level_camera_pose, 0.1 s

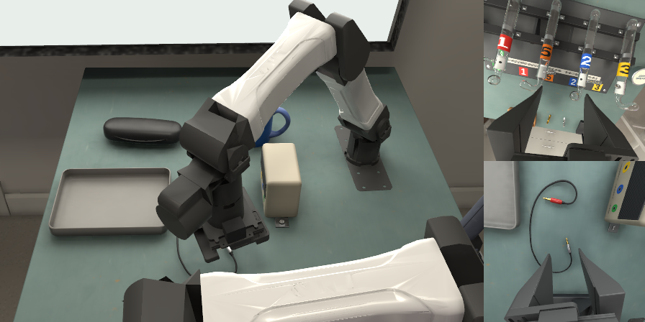R -18 697 630, 7 99 15, 92 -12 37, 49. L -11 629 245, -2 100 4, 5 4 -100, 75. Camera 1516, 2 66 75, 100 -3 0
R495674408507599515592488537049 L497657311498600504505504400075

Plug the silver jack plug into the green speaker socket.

R496675407508598516592487538022
